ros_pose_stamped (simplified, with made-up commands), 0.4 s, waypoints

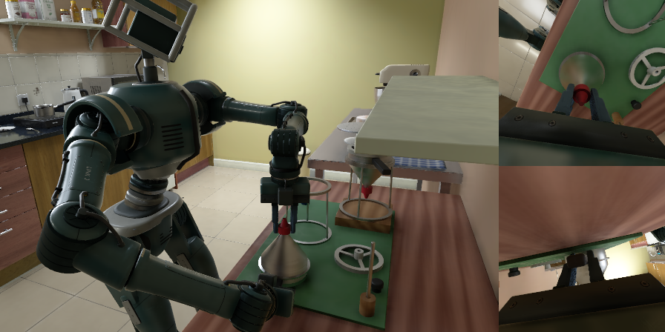R 445 -166 26, -10 86 -50, -99 -11 1, 20. L 434 -67 135, -1 0 -100, 93 36 -1, 29. Base. Camera 669 -773 533, -40 86 -31, 91 41 -3
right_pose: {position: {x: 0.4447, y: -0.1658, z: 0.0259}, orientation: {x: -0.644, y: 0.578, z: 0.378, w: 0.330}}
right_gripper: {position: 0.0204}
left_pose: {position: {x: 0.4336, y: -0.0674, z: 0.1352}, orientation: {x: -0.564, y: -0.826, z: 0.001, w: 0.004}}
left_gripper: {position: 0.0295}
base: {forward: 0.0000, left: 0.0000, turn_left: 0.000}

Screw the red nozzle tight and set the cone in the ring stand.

right_pose: {position: {x: 0.4443, y: -0.1657, z: 0.0254}, orientation: {x: -0.646, y: 0.577, z: 0.375, w: 0.328}}
right_gripper: {position: 0.0003}
left_pose: {position: {x: 0.4344, y: -0.0673, z: 0.1352}, orientation: {x: -0.564, y: -0.826, z: -0.003, w: 0.001}}
left_gripper: {position: 0.0449}
base: {forward: -0.0001, left: 0.0000, turn_left: 0.000}
